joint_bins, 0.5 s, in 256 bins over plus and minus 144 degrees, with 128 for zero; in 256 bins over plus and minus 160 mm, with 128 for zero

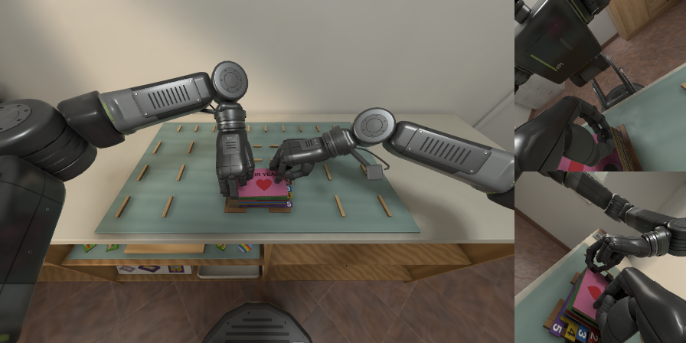R joints 100 51 -86 107 130 -47 -50, 463 -57 75, 0 37 -93, -1 93 37, 0, tips 21 44 80, 17 50 125, 6 43 74, -10 40 66, -22 39 60. L joints 111 20 -91 82 134 -105 -107, 435 62 82, -1 -1 -100, 99 10 -1, 18, tips 22 -30 124, 25 -62 126, 6 -63 125, -10 -42 56, -22 -42 51. Torso joints 147. Base. Head 0 36. Camera 188 0 420, 66 0 -75, 0 -100 0

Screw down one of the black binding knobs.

128 128 128 128 128 128 128 0 128 128 128 128 128 128 128 128 128 128 128 128 128 128 128 129 131 127 130 130 134 135 65 130 135 129 128 123 128 128 124 128 128 128 128 128 128 128 128 128 128 128 128 128
